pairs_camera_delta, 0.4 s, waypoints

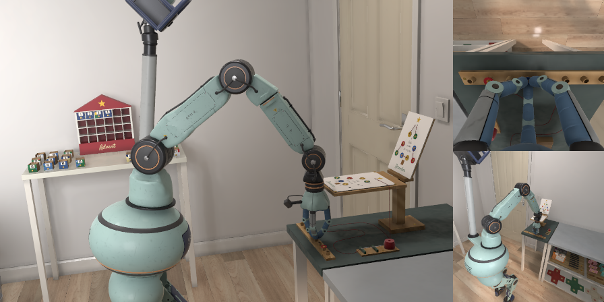R 288 267 1718, 7 97 23, 35 -24 91, 4, tips 0 -10 146, 9 5 146, -9 5 146. Base. Camera 1517, -7 -97 -24

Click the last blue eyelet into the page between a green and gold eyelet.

position x=-13 y=-25 z=-9 rotation rx=+0.0 ry=+0.0 rz=+0.1 grip=-4 thumb thumb_x=+0 thumb_y=+7 thumb_z=-3 index index_x=-11 index_y=-6 index_z=-6 middle middle_x=+11 middle_y=-6 middle_z=-6 | base forward=+0 left=+0 turn_left=+0.0
